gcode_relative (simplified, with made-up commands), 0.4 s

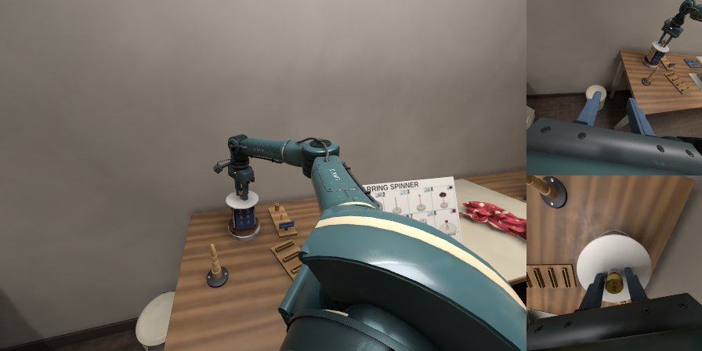R 498 -538 1043, 0 0 -100, 97 -26 0, 36. L 469 144 1200, 40 -72 -56, -87 -49 1, 45. Base. Head -56 26. Camera 81 -76 1436, 50 -74 -45, -83 -56 0

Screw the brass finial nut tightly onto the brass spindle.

T1 G91 G1 X0.0 Y0.0 Z0.0 A0.0 B-0.1 C47.2 S36.2
